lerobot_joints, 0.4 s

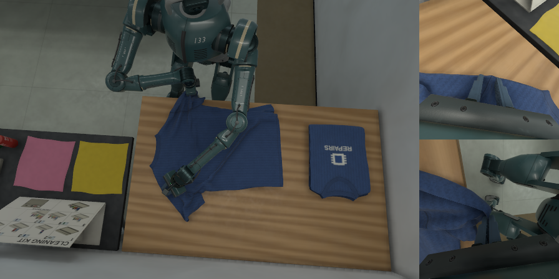R joints 71 6 -100 124 -105 88 3, 180 25 808, -13 -1 -99, -88 -45 12, 3. L joints 73 17 -87 45 89 -39 -14, 705 96 798, 49 -39 -78, -61 -79 1, 26. Torso joints 345. Base. Camera 646 311 2018, -20 -9 -98, -36 93 -1
{"right_j1.pos": 71.3, "right_j2.pos": 5.9, "right_j3.pos": -100.4, "right_j4.pos": 124.4, "right_j5.pos": -105.2, "right_j6.pos": 87.6, "right_j7.pos": 3.3, "right_grip.pos": 2, "left_j1.pos": 72.7, "left_j2.pos": 16.9, "left_j3.pos": -87.0, "left_j4.pos": 45.0, "left_j5.pos": 89.1, "left_j6.pos": -39.2, "left_j7.pos": -14.0, "left_grip.pos": 24, "t1.pos": 345.3, "forward.pos": 0.0, "left.pos": 0.0, "turn_left.pos": 0.0}

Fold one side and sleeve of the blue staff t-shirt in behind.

{"right_j1.pos": 71.3, "right_j2.pos": 5.9, "right_j3.pos": -100.3, "right_j4.pos": 124.3, "right_j5.pos": -105.0, "right_j6.pos": 87.6, "right_j7.pos": 3.1, "right_grip.pos": 0, "left_j1.pos": 72.6, "left_j2.pos": 16.4, "left_j3.pos": -87.1, "left_j4.pos": 44.2, "left_j5.pos": 89.1, "left_j6.pos": -39.6, "left_j7.pos": -14.3, "left_grip.pos": 7, "t1.pos": 345.1, "forward.pos": -0.1, "left.pos": 0.1, "turn_left.pos": 0.0}
